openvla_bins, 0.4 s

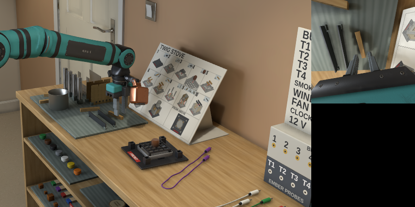R -138 31 1976, -4 93 37, 72 -23 66, 28. Base. Camera 795, 4 -93 -36

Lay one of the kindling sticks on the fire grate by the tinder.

128 137 131 128 128 128 64 128 128 128
